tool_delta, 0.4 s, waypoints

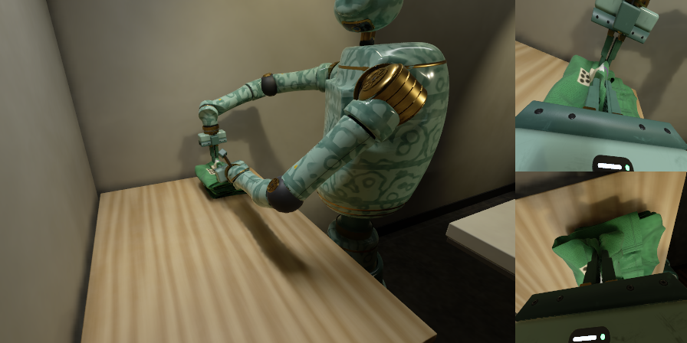R -184 437 1128, 8 100 -1, 90 -6 43, 5. L -142 432 1031, -42 20 88, 87 -18 46, 8. Base. Camera 560, 0 40 92, 100 0 0

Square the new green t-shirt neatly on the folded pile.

R500491479489500501499 L521493496500500476496 B500500500
